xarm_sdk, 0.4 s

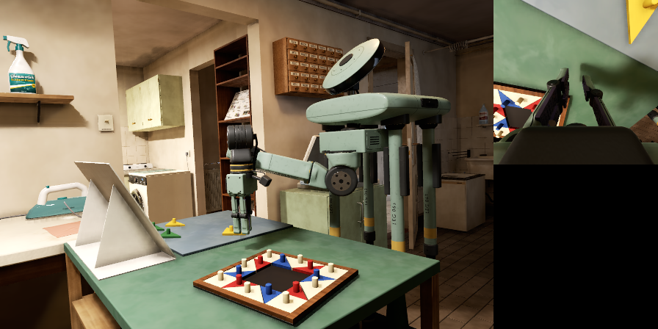R 680 26 68, 1 1 -100, -90 -43 -1, 24. Base. Camera 1194 773 294, -58 -81 -6, -81 58 -5
arm.set_servo_cartesian([680.4, 25.8, 67.6, -179.5, 0.2, -64.7])
arm.set_gripper_position(169)
base.move(0.0, 0.0, 0.0)

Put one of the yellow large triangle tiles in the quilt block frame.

arm.set_servo_cartesian([647.0, -79.8, 66.8, -180.0, 0.2, -64.8])
base.move(0.2, -0.2, 0.0)
